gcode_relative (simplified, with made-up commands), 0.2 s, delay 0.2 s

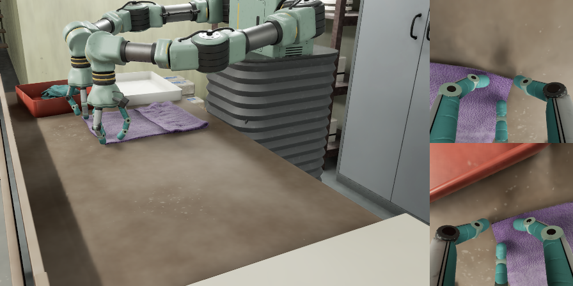R 641 -125 22, 0 0 -100, -71 70 0, 43, tips 0 -30 147, 26 15 147, -26 15 146. L 636 111 22, 0 0 -100, 71 71 0, 45, tips 0 30 147, 26 -15 147, -26 -15 146. Base. Camera 920 1204 440, -46 -81 -37, -87 49 2

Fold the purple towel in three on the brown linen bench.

T1 G91 G1 X-0.3 Y0.0 Z0.2 A0.0 B0.0 C0.0 S43.9
